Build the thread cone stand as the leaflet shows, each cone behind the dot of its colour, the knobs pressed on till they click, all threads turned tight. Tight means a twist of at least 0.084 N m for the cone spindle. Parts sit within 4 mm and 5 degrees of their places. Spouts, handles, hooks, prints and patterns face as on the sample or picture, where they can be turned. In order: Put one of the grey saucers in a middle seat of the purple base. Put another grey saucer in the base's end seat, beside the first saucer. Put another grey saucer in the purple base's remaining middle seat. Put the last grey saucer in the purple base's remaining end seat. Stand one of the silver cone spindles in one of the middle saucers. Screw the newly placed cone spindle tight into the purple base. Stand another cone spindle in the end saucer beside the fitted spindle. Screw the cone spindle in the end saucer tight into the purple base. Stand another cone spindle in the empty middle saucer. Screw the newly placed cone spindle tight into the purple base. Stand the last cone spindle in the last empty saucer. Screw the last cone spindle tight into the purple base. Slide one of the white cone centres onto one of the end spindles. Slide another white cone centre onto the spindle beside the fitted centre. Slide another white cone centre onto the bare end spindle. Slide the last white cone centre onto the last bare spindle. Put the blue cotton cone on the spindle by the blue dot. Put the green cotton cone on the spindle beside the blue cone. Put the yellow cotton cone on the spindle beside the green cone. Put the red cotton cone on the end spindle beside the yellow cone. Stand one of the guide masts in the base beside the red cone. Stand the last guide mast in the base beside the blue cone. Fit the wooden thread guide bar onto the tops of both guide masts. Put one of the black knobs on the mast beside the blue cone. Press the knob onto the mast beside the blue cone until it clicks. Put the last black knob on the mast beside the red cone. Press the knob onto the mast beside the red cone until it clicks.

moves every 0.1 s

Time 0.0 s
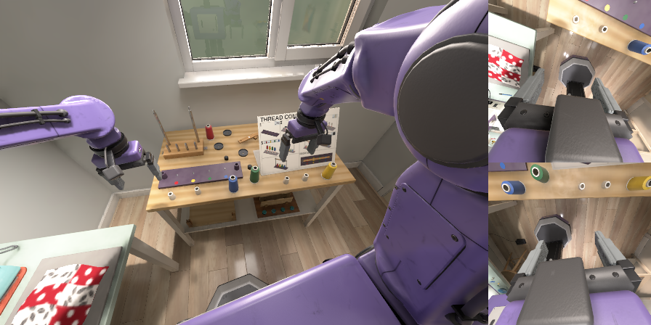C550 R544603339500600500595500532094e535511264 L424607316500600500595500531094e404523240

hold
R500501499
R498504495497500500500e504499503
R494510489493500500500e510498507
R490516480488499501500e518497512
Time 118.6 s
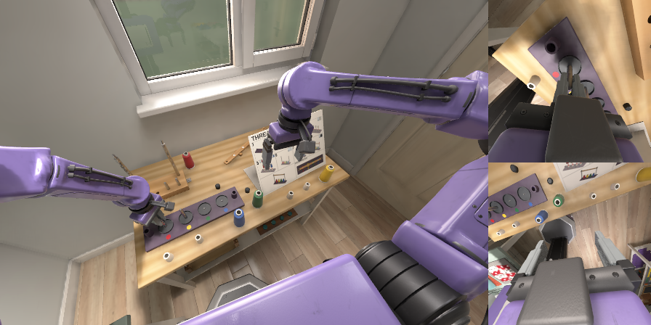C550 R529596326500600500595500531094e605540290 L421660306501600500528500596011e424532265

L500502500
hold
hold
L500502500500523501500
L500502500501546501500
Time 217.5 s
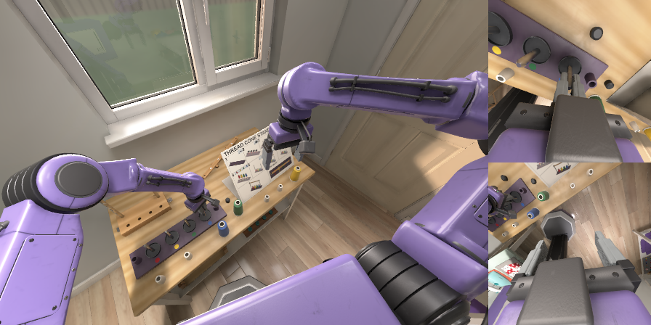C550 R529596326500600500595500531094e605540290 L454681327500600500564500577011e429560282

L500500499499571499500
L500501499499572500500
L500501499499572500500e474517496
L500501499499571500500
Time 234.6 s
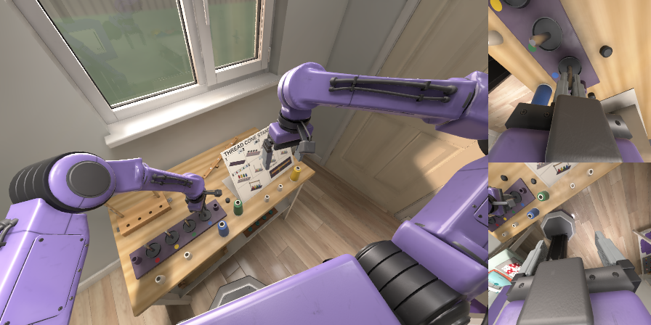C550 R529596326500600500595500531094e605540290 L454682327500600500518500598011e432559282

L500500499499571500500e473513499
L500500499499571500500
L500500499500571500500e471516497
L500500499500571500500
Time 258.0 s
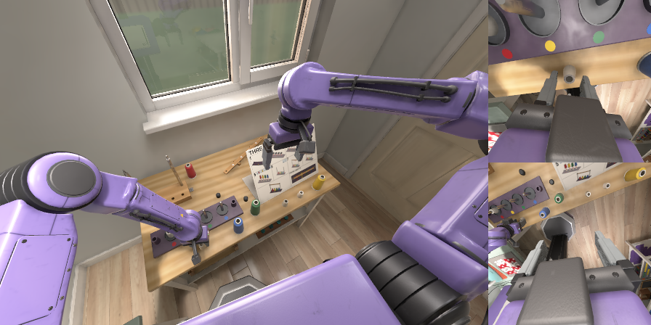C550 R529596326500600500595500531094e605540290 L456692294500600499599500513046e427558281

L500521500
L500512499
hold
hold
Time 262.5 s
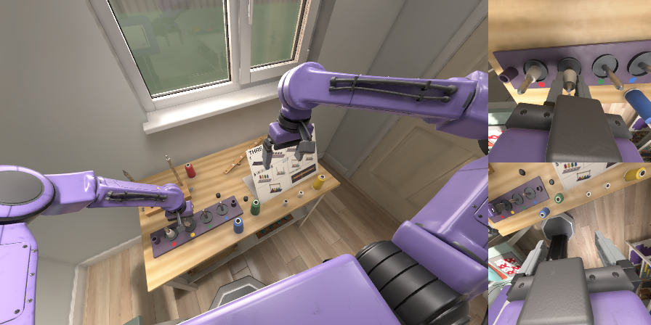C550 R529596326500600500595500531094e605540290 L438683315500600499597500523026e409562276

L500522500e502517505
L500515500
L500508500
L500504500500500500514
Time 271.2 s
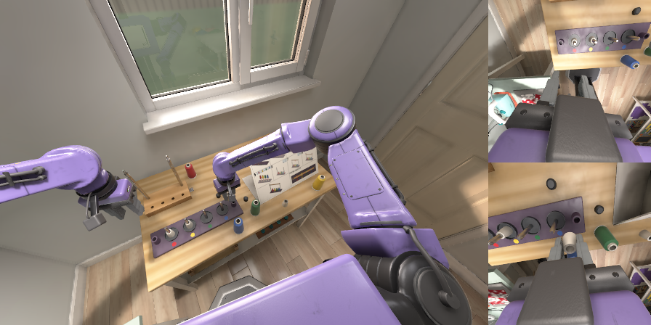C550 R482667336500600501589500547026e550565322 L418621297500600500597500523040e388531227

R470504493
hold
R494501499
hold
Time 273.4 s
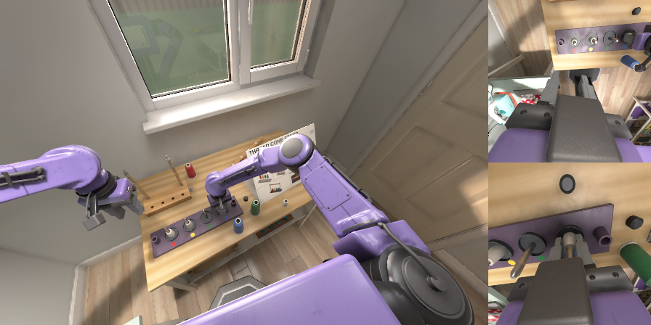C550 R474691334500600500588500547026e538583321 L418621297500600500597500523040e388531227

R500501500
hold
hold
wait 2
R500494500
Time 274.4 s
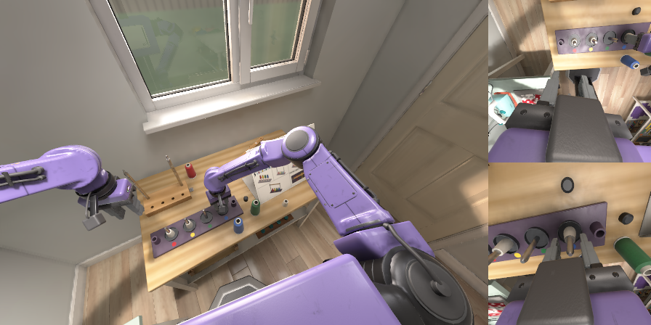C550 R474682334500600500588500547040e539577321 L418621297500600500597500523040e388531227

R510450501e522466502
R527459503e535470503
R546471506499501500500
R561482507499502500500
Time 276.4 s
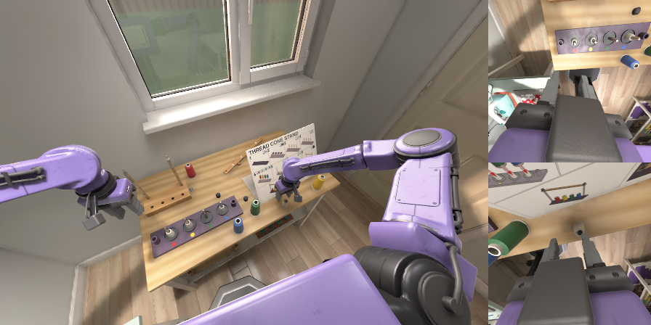C550 R549681343500600500592500539046e601569309 L418620297500600500597500523040e388531227

R525520502500501500500
R513510502
hold
R501501500
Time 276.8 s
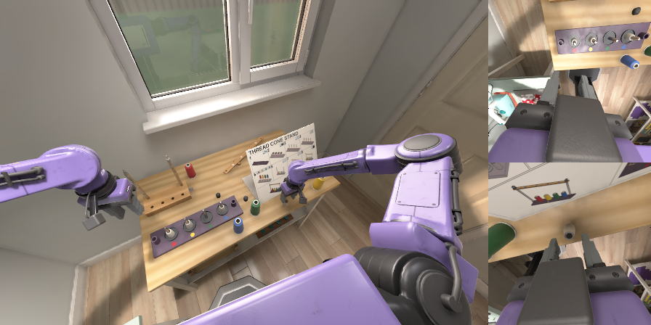C550 R554685344499600500592501539046e603572308 L418620297500600500597500523040e388531227

hold
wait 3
R500505500
R499511500
R499521500500500499500
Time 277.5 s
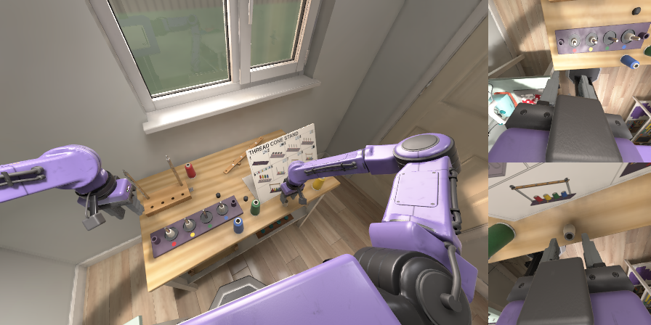C550 R554687344500600500592500539046e602572309 L418620297500600500597500523040e388531227

R499527500
R500527500e489515509
R500521500e492512506
R500512500
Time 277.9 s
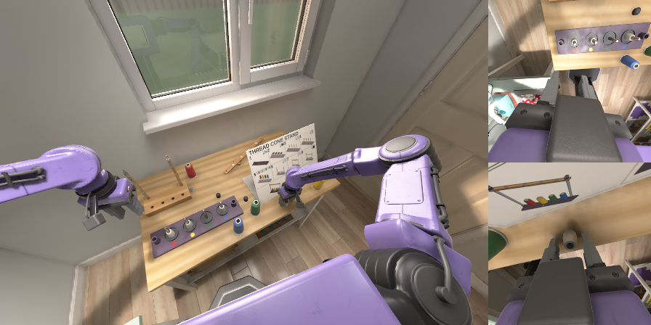C550 R554695344500600500592500539046e598577312 L418621297500600500597500523040e388531227

hold
hold
hold
R500500500500500500475
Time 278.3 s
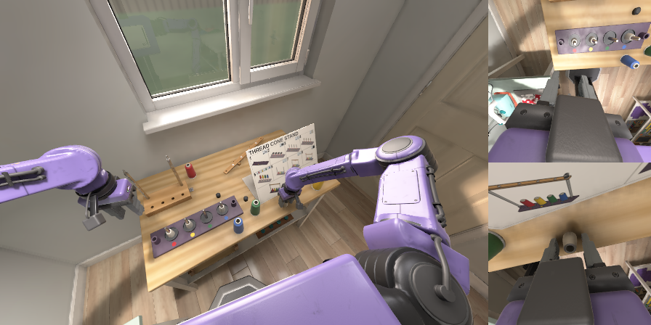C550 R554697344500600500592500539046e597577312 L418621297500600500597500523040e388531227

hold
hold
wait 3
R500493500
R497485499
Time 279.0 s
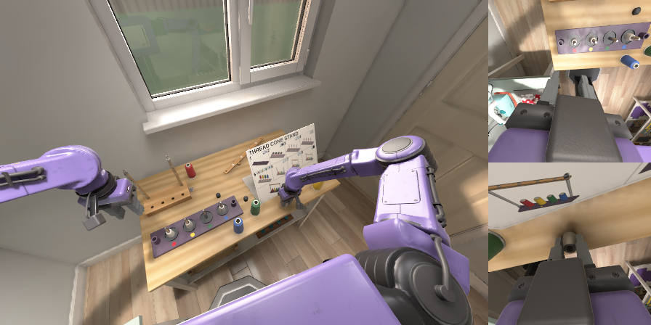C550 R554696344500600500592500539026e597577312 L418621297500600500597500523040e388531227

R487474497
R475465494500499500500
R462458493e492480503
R453455491e488479505
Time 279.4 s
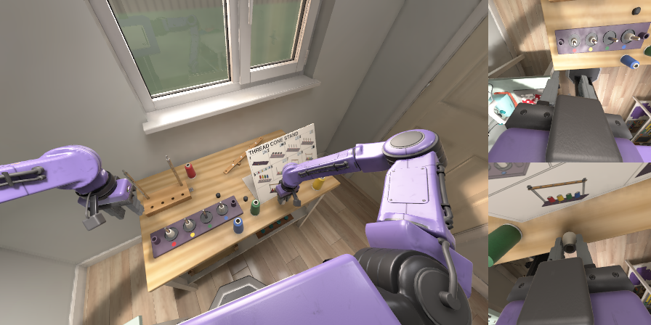C550 R547686343500600500592500539026e597571312 L418621297500600500597500523040e388531227

R448455489499499500500
R445456488499498500500
R443459488
R440464488500498500500e463478512
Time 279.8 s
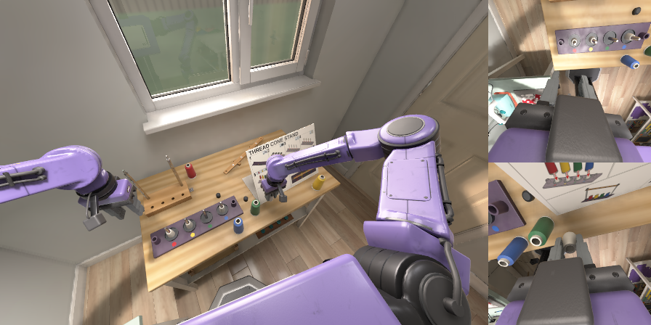C550 R529671339500600500591500541026e589564315 L418621297500600500597500523040e388531227

R438472488500498500500e457484513
R439480488500498500500e455489512
R447488489e459493510
R459494491e467497507
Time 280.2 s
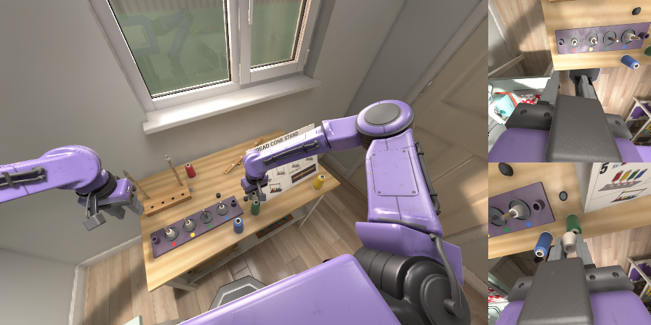C550 R509663335501600500591499542026e575559319 L418621297500600500597500523040e388531227

R471497494500499501500
R479499495
R474500495
R464501493500499500500
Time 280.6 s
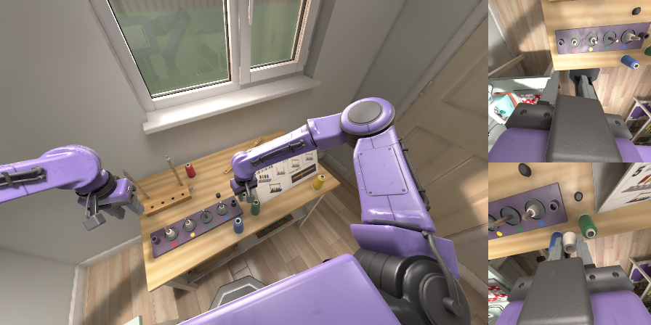C550 R499662333500600500590500543026e566558321 L418620297500600500597500523040e388531227

R449502490500498500500e454507504
R438504488e448513503
R432506486500498500500e443518500
R431508486500498501500
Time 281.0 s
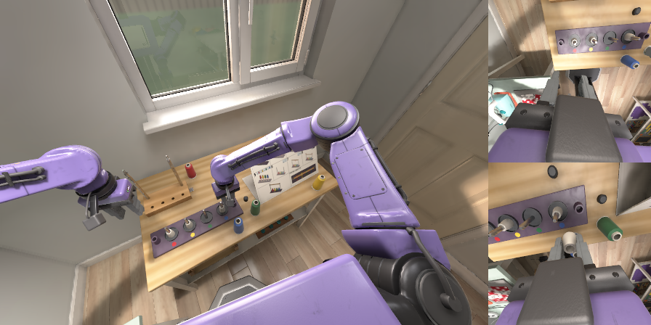C550 R481664330501600500589499545026e550562322 L418621297500600500597500523040e388531227

R434509487500498501500
R440509488500498501500
R453507490
R467505493e474514492
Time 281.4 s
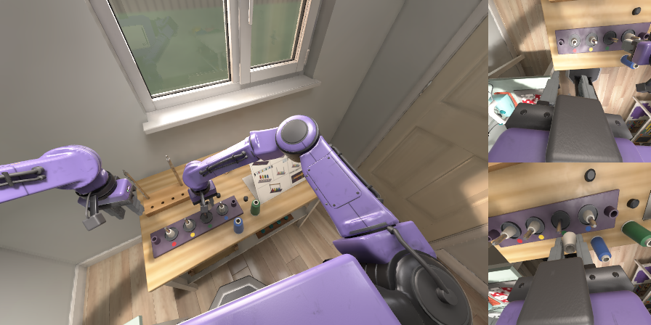C550 R460667325501600499588500547026e531568318 L418621297500600500597500523040e388531227

R483503497
hold
hold
hold
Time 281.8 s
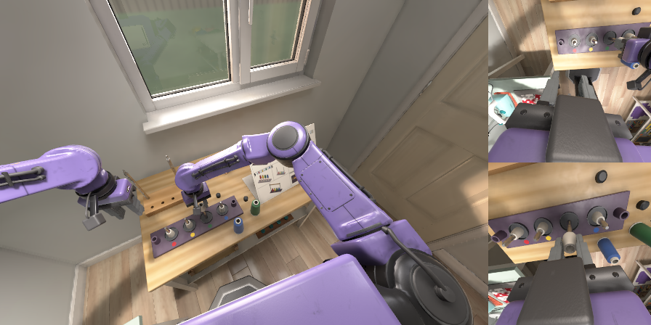C550 R456667324500600499588500547026e528570317 L418621297500600500597500523040e388531227

hold
hold
hold
hold
R500504500
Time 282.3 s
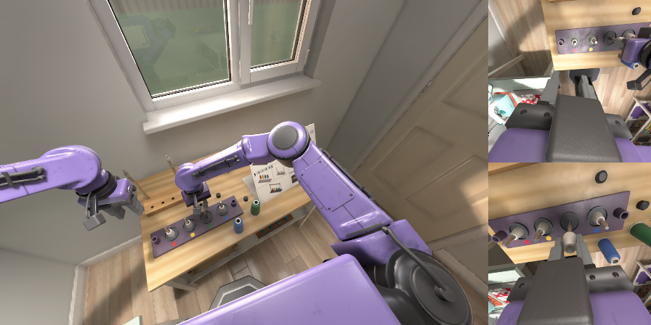C550 R456667324500600499588500547026e528570317 L418621297500600500597500523040e388531227

R500509500
R500514500
R500517500
R500522499
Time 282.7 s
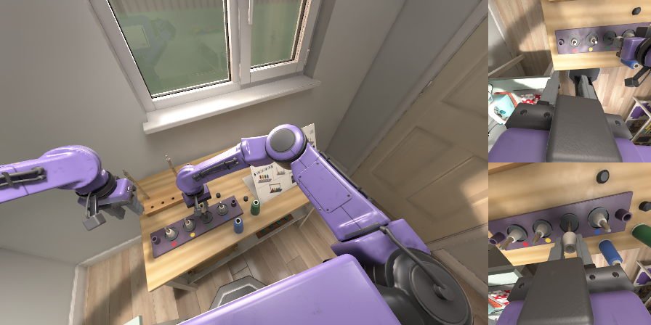C550 R456671325500600499588500547026e527573317 L418621297500600500597500523040e388531227

R500527499501499500500
R500534500e493523498
R500538500e494529497
R500537500e493528496
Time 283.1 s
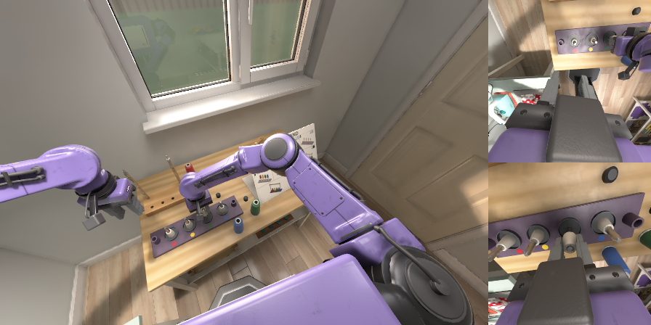C550 R456681324501600500588499548026e525579316 L418620297500600500597500523040e388531227

R500531500e496524496
R500523500e496516496
R500515500
R500508500
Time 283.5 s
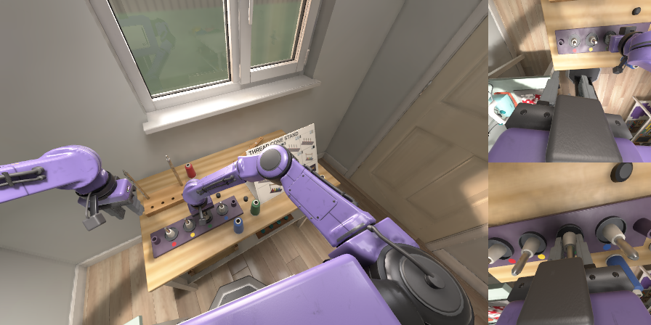C550 R456691324500600500588500548026e523587315 L418621297500600500597500523040e388531227

R500503500500500500514
R500501500
hold
hold
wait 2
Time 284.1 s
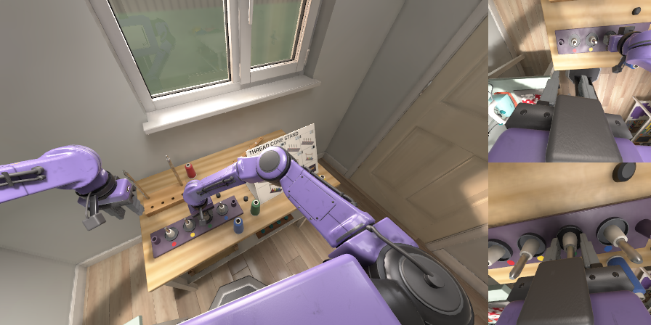C550 R456692324500600500588500548040e523587314 L418621297500600500597500523040e388531227

R500493500
R500485500
R500470500
R501458500
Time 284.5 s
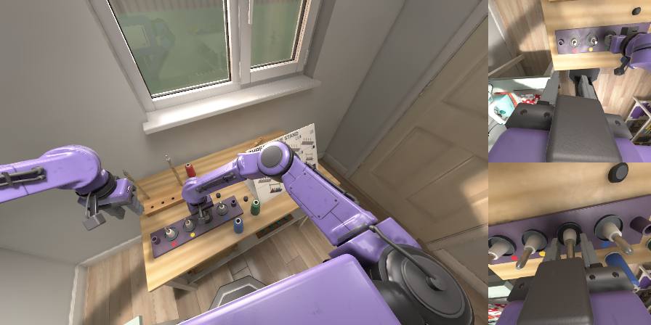C550 R456686324500600500588500548040e524584315 L418621297500600500597500523040e388531227

R502450499e514466507
R503450499
R506460498499501500500
R509473497
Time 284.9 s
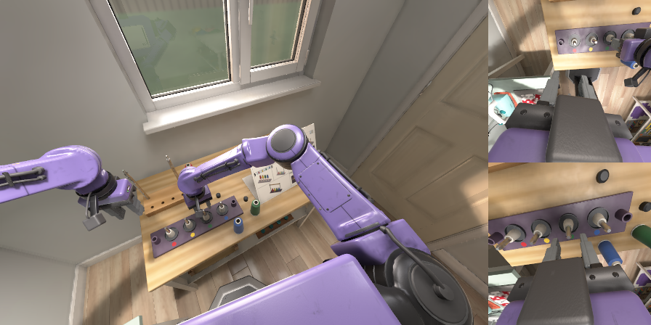C550 R457670324500600500588500547040e528573317 L418621297500600500597500523040e388531227

R513483496
R518487494500501500526
R531491491500502500500
R545494486500504500500e535478507
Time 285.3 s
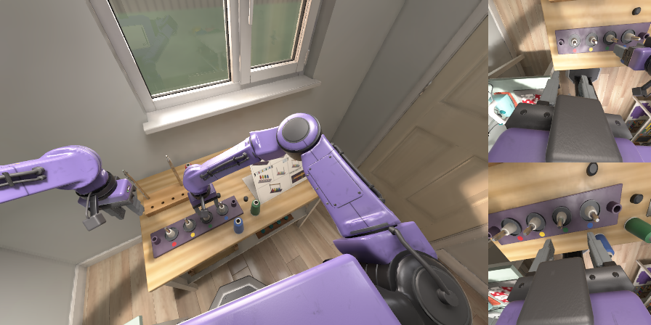C550 R465666322500600500589500546066e534566318 L418621297500600500597500523040e388531227

R558498482500505500500e543478507
R564500480500505500500
R564504480499505500500
R558508482499504499500
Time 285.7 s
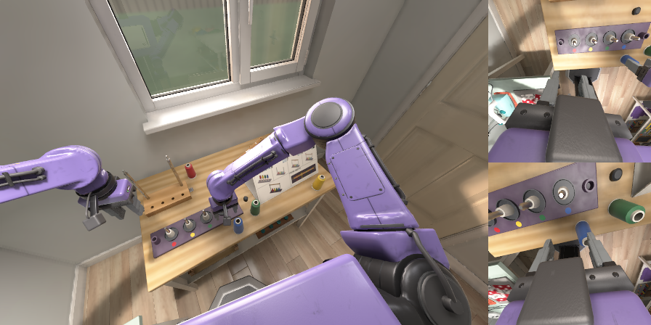C550 R485666316499600500591501540066e548558320 L418621297500600500597500523040e388531227

R544511486499503499500e528495501
R530511490500502499500
R516508495
hold
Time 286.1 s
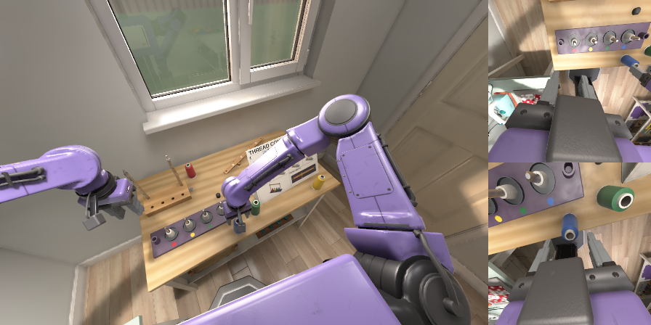C550 R494669313500600500592500538066e555557320 L418621297500600500597500523040e388531227

hold
hold
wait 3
R499506500
R499514500
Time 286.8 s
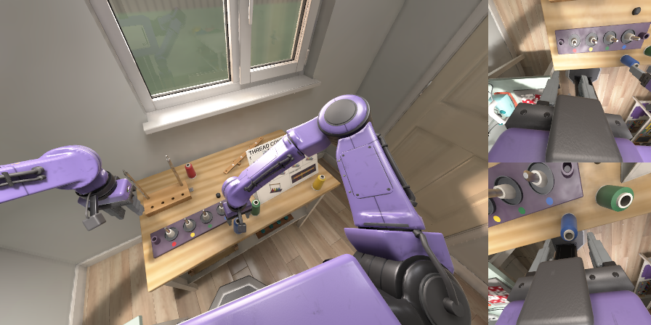C550 R495670313500600500592500538066e555557321 L418621297500600500597500523040e388531227

R499527500
R499535500e489526506
R500534500e489525505
R500527500
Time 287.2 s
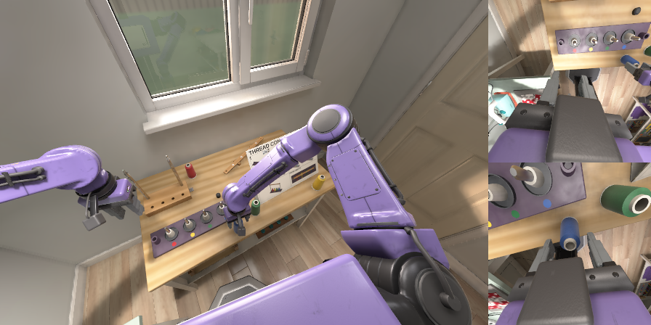C550 R494680312500600500592500538066e551564322 L418621297500600500597500523040e388531227

R500516500
hold
hold
hold
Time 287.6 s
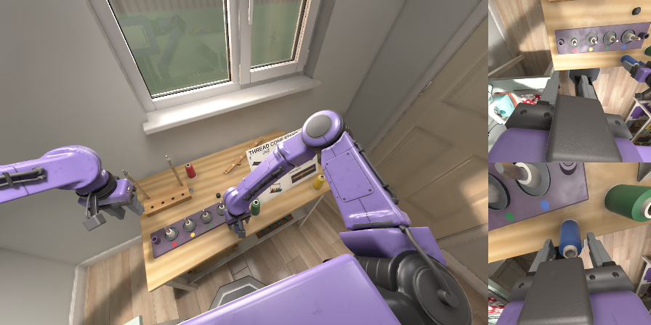C550 R494684313500600500592500538066e550567323 L418621297500600500597500523040e388531227

hold
R501500500499500500470
hold
hold
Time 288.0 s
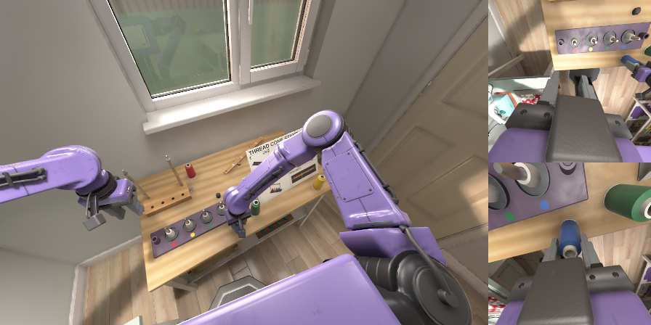C550 R495684313500600499592500538041e550567323 L418621297500600500597500523040e388531227

hold
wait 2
R500493500
R499485501
R496470504
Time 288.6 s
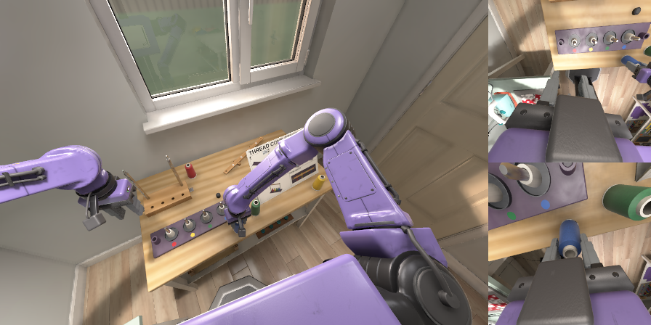C550 R494681313500600499592500538041e551565322 L418621297500600500597500523040e388531227

R492457508e512475495
R488445512500499500500e514471493
R485440516500498500500e514472492
R482442518500497500500e510475492
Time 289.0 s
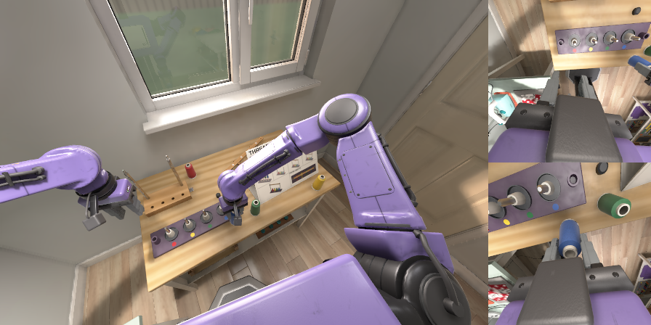C550 R490663317500600500592500540041e555556320 L418621297500600500597500523040e388531227

R480449520500497500500e504482493
R481465519
R483480517500498500500
R485492515500498500500
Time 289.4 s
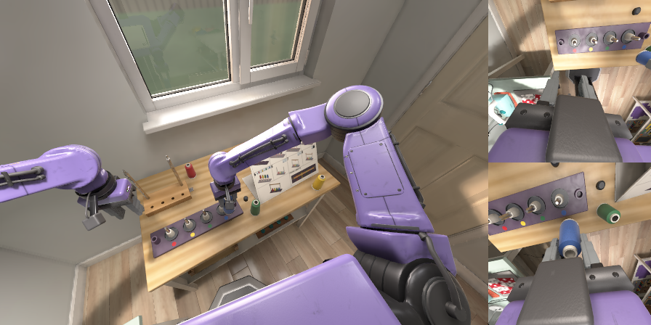C550 R484652323500600499591500542041e555551319 L418620297500600500597500523040e388531227

R486499515500498500500
R481504521500497500500
R476507526500496500500e480519505
R476508525e480520505
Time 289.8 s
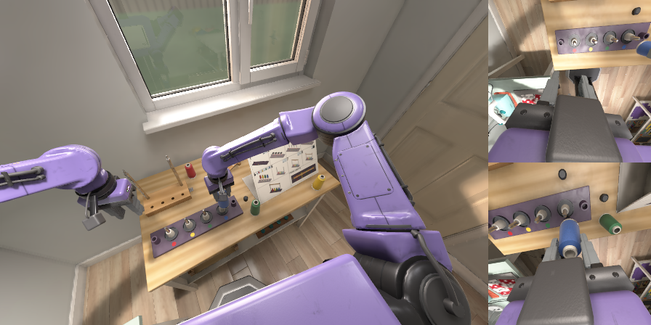C550 R478653330500600499589500545041e550555320 L418620297500600500597500523040e388531227

R481507519500498500500
R489504511
hold
R499500501
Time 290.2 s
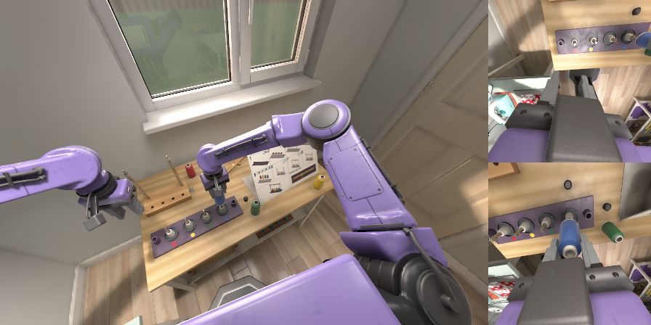C550 R474655334500600499589500546041e546559320 L418621297500600500597500523040e388531227

hold
hold
hold
hold
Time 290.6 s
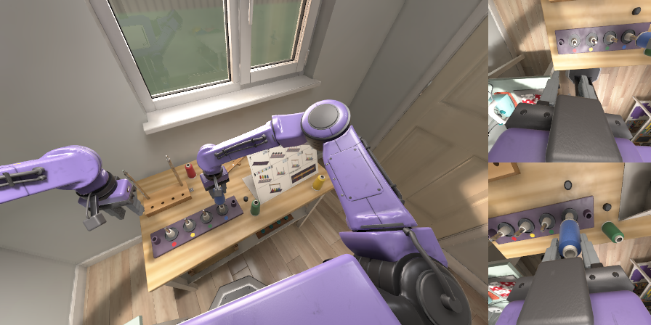C550 R474655334500600499589500546041e546560320 L418621297500600500597500523040e388531227

hold
R501504499
R501509500501500501500
R501514500
R500517500
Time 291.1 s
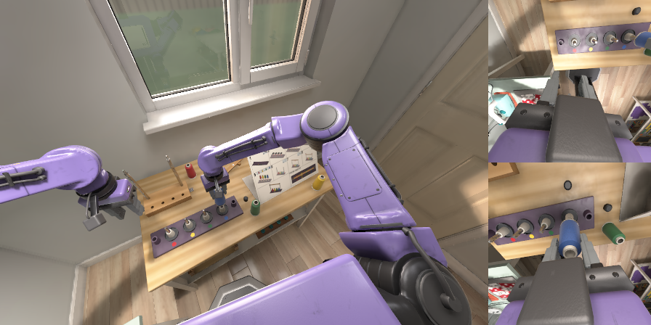C550 R474657334500600500589500546041e546560321 L418621297500600500597500523040e388531227

R500521499
R500526500e494518503
R500533500
R500539500
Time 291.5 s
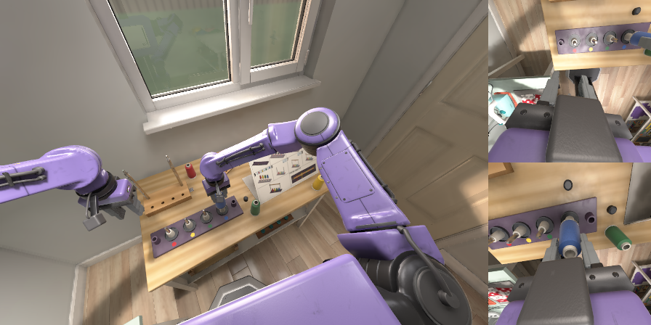C550 R474666334500600500589500546041e544565321 L418621297500600500597500523040e388531227

R500537500
R501531500
R501522500
R500514500
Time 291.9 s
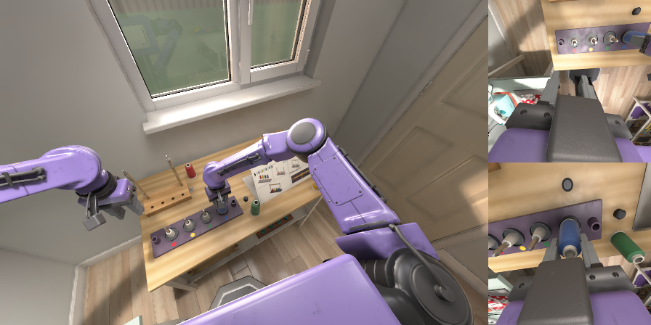C550 R474677334500600500589501546041e541572321 L418621297500600500597500523040e388531227

R500508499
R500504499500500500517
R500501500
hold
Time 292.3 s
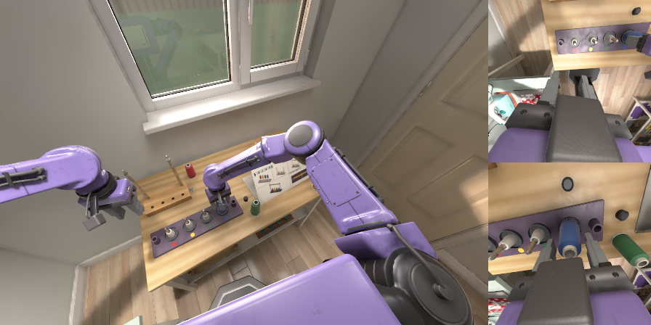C550 R474679334500600500589500546058e540573322 L418621297500600500597500523040e388531227

hold
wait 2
R500494500e503500501
R500487500
R501474500
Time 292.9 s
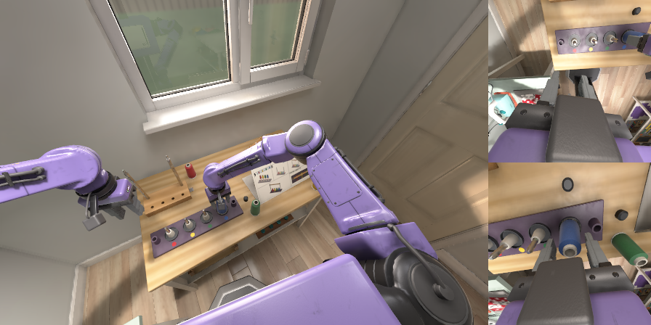C550 R474677334500600500589501546058e541573322 L418621297500600500597500523040e388531227

R504464500500500499500
R517461499e523472500
R532465499500502499500
R545475499500503500500
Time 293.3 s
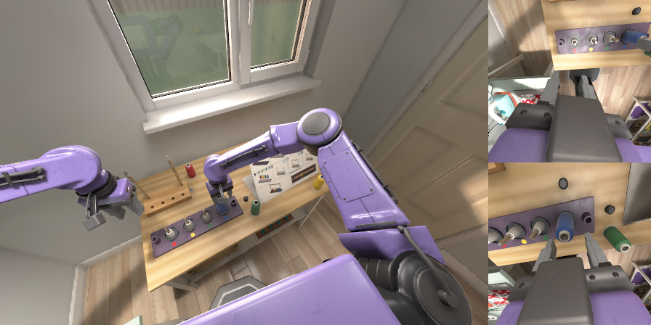C550 R477667334500600500589500546058e547564322 L418621297500600500597500523040e388531227

R550484500500503500508
R544492500e539488498
R534497500500502499500e530494498
R523499499
